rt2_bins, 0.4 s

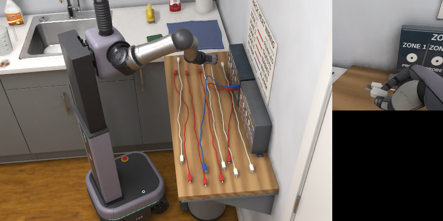R 562 -87 72, 40 59 -70, 83 -56 0, 3, tips 13 27 104, 13 49 105, 6 36 56, -9 34 51. Base. Camera -377 -1566 1328, 30 67 -68, 89 -45 -5

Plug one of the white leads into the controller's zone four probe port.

0 109 93 148 127 129 55 254 129 134 126 129 123 125 128 129 126 128 129 127 128 128 128
